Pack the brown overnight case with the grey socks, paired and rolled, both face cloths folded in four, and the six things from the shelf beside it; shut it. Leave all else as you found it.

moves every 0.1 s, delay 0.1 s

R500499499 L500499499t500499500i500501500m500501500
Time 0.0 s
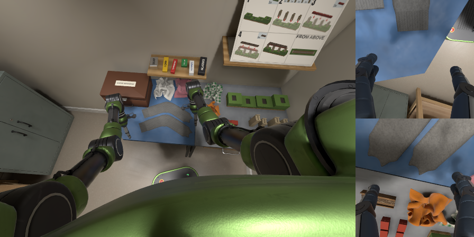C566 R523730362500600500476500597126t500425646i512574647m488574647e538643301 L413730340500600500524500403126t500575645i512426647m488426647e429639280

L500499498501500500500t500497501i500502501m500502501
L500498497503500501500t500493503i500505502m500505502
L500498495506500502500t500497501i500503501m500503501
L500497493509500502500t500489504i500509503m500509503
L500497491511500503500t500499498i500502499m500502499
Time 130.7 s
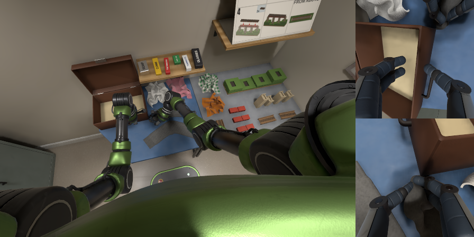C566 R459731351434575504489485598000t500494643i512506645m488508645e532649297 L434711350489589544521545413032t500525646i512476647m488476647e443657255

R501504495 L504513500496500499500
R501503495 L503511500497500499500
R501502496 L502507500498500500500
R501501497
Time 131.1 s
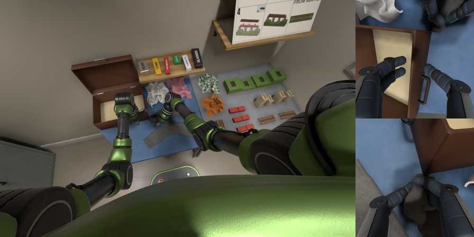C566 R459732349434575504489485598000t500494643i512506645m488508645e532650296 L436715351490591539522540411031t500525646i512476647m488476647e443656258

L501501499499500500500
hold
hold
hold
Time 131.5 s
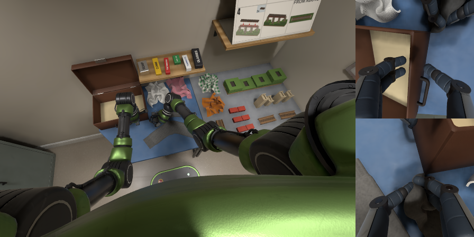C566 R459733349434575504489485598000t500494643i512506645m488508645e532650296 L436717351491592538522539411031t500525646i512476647m488476647e443656259

Lt500498499i500501499m500502499
Lt500494498i500504499m500505499
Lt500499500i500501500m500501500
Lt500492498i500506499m500506499
Lt500500501i500501501m500501501
Lt500495499i500504499m500504499
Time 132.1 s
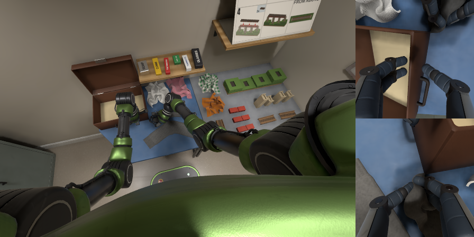C566 R459733349434575504489485598000t500494643i512506645m488508645e532650296 L436717351491592538522539411025t500521645i512479646m488479646e443656259

Lt500488496i500510497m500511497
Lt500502501i500500501m500499500
Lt500503501i500498501m500498501
Lt500500501i500500501m500500501
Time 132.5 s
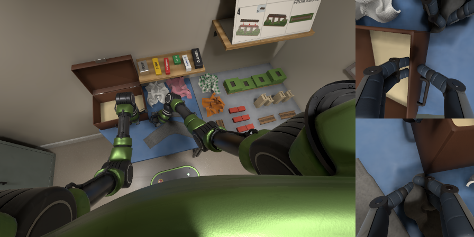C566 R459733349434575504489485598000t500494643i512506645m488508645e532650296 L436716351491592538522539411009t500513643i512486645m488487645e443656259

L500499500t500501501i500499501m500499501
Lt500493498i500507498m500506498
Lt500501501i500501500m500501500
Lt500495499i500504499m500504499
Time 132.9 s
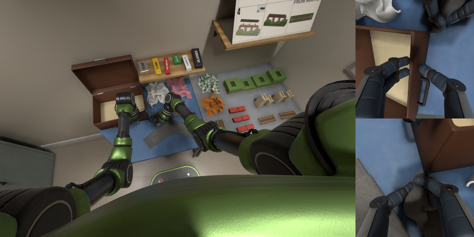C566 R459733349434575504489485598000t500494643i512506645m488508645e532650296 L436716351491592538522539411014t500516644i512484646m488484646e443655259

Lt500488495i500509497m500510497
Lt500499500i500500501m500500501
Lt500495498i500504499m500504499
Lt500488494i500509496m500509496
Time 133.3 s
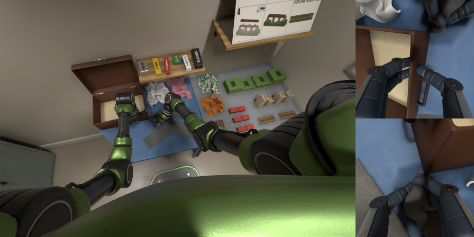C566 R459733349434575504489485598000t500494643i512506645m488508645e532650296 L436717351491592538522539411003t500510643i512490645m488490645e443655259

Lt500479488i500517492m500516492
hold
Lt500480490i500516493m500516493
Lt500481490
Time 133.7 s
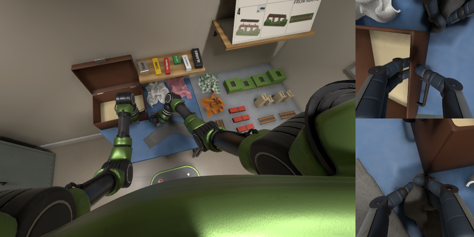C566 R459733349434575504489485598000t500494643i512506645m488508645e532650296 L436717351491592538522539411000t500508642i512491645m488492644e443655259

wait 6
L500498500
L500497500
L500496501500500500500
L500495501
L500495500
L500495500499500500500
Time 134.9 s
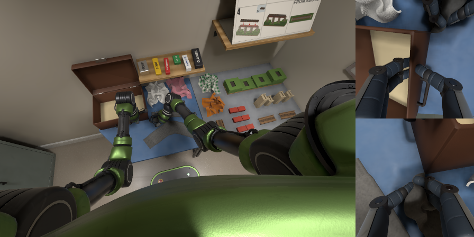C566 R459733349434575504489485598000t500494643i512506645m488508645e532650296 L436716351491592537522539410000t500508642i512491645m488492645e443655260

L500495500
L500495500
hold
hold
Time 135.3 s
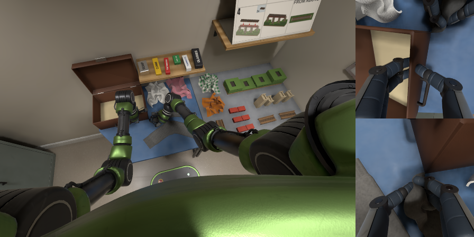C566 R459733349434575504489485598000t500494643i512506645m488508645e532650296 L436715351491593536522537410000t500508642i512491645m488492645e443655260

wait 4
R501500499
R502500498
R503499497501500500500
R504499497
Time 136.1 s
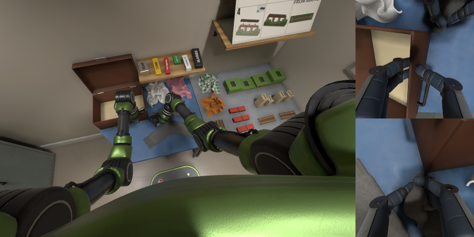C566 R460733349434575504489485598000t500494643i512506645m488508645e532650296 L436715351491593536522537410000t500508642i512491645m488492645e443655261

R504499497
R504499497
R504499497
R504499497
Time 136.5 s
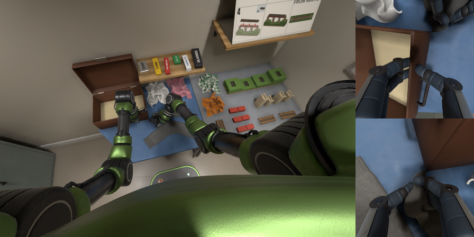C566 R461733348434575505489484598000t500494643i512506645m488508645e534651294 L436715351491593536522537410000t500508642i512491645m488492645e443655261

R504500497
R504500497
R504499497
R504499497
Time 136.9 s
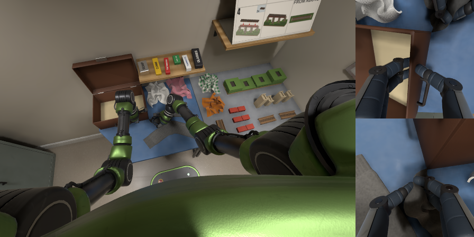C566 R462733347434575505489484598000t500494643i512506645m488508645e534651293 L436715351491593536522537410000t500508642i512491645m488492645e443655261

R504499497
R504499496
hold
R503500497
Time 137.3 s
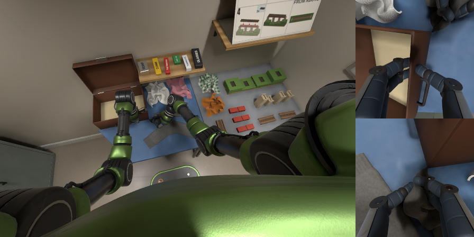C566 R463733347434575505489484598000t500494643i512506645m488508645e535652292 L436715351491593536522537410000t500508642i512492645m488492645e443655260

R503500497
hold
hold
hold
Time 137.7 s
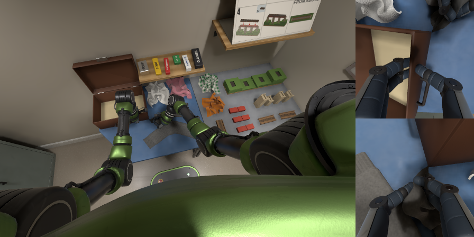C566 R464733346434575505489484598000t500494643i512506645m488508645e536652291 L436715351491593536522537410000t500508642i512492645m488492645e443655260

Li500516492m500516492
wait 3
L499499500
L499500500
L499501500501500500500
L499501500
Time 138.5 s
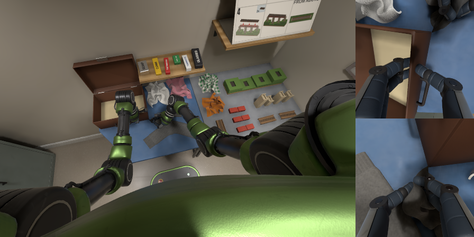C566 R464733346434575505489484598000t500494643i512506645m488508645e536652291 L436715351491593536522537410000t500508642i512492645m488492645e443655261

L499501500
L499501500
L499502500502500501500
L499502500
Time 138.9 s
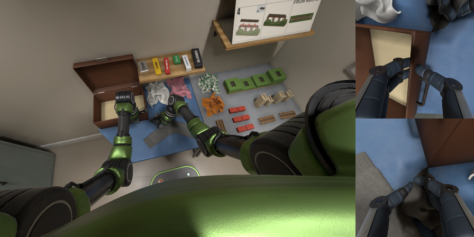C566 R464733347434575505489484598000t500494643i512506645m488508645e536652291 L436716351491593537522538410000t500508642i512492645m488492645e443655260

L499502500
L499501500
L499502500
L499502500
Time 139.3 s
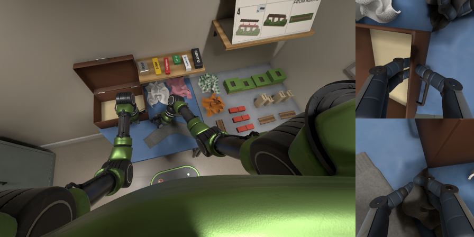C566 R464733347434575505489484598000t500494643i512506645m488508645e536652291 L436717351491592538522539410000t500508642i512492645m488492645e443655259

L499503500
L499503500t500482491m500517491
L499504500
L499505499
R501499499500500500500 L499506499
L499507499
hold
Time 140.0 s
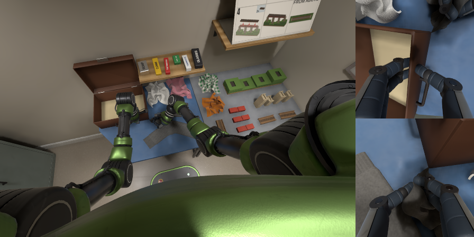C566 R463733347434575505490484598000t500494643i512506645m488508645e536652292 L436717352491592539522540411000t500508642i512492644m488491645e443655260

L500508498
L500509498
L500510497
L500510497
L500511497t500483490m500517492
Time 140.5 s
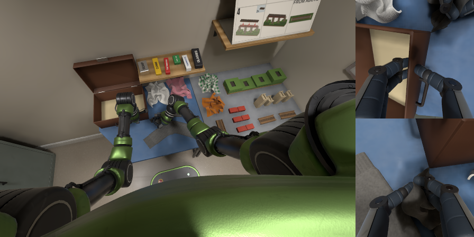C566 R463733347434575506490484598000t500494643i512506645m488508645e536652292 L436717352490592539522540411000t500506641i512491645m488490645e443655260

L500511497
L500511497
L500511497
L500511497
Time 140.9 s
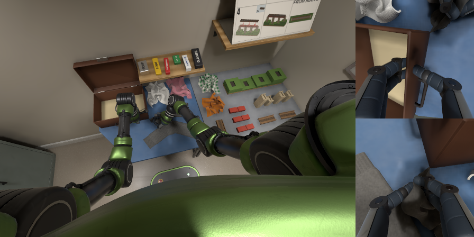C566 R463733347434575506490484598000t500494643i512506645m488508646e536652292 L436718352490591539522540411000t500504639i512489645m488489645e443655260

L500511497t500487494
L500511496
L500511496
hold
hold
